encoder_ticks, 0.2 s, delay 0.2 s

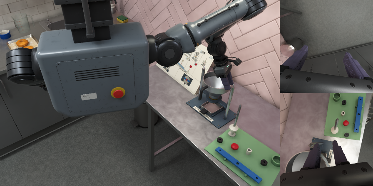R joints -15 114 -28 114 -65 -6 65, 201 -624 295, -29 -33 -90, -74 67 0, 34. L joints 39 -2 -4 61 3 -100 2, 636 204 232, 0 0 -100, 0 100 0, 94. Torso joints 670. Base. Camera -749 -36 1159, 75 -10 -66, -17 -99 -3
1875,3341,1724,3344,1311,1977,2793,34,2488,2020,2005,2747,2078,908,2069,94,670,0,0,2048

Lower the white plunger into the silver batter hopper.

1823,3314,1700,3345,1266,1935,2889,34,2488,2020,2004,2748,2078,908,2070,94,670,0,0,2048
